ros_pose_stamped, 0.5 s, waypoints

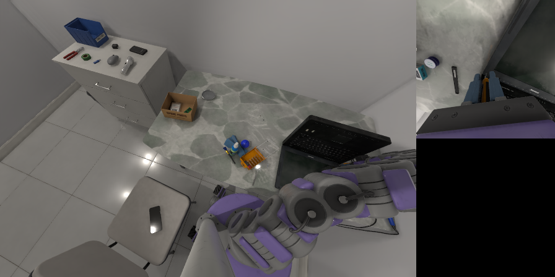R 603 -351 59, 22 4 -97, -71 69 -13, 19. Base. Camera 23 174 796, 38 24 -89, 54 -84 0
pose: {position: {x: 0.6029, y: -0.3513, z: 0.0587}, orientation: {x: -0.392, y: 0.913, z: -0.025, w: 0.112}}
gripper: {position: 0.0193}
base: {forward: 0.0000, left: 0.0000, turn_left: 0.000}

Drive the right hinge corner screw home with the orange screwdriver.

pose: {position: {x: 0.6019, y: -0.3432, z: 0.0501}, orientation: {x: 0.015, y: 0.994, z: 0.020, w: 0.103}}
gripper: {position: 0.0000}
